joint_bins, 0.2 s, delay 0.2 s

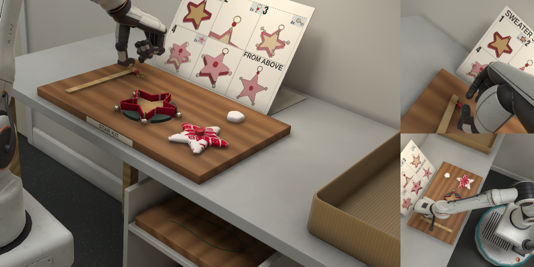R joints -34 24 96 -47 36 48, 661 342 56, 4 0 -100, 100 8 4, 5, tips 25 47 155, 25 86 157, 9 62 105, -14 57 94, -30 56 85. Torso joints 361. Camera -249 -832 656, 62 62 -47, 73 -67 8

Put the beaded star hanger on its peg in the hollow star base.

128 128 129 127 126 129 9 128 128 128 128 128 128 128 128 128 128 128 128 128 128 128 128
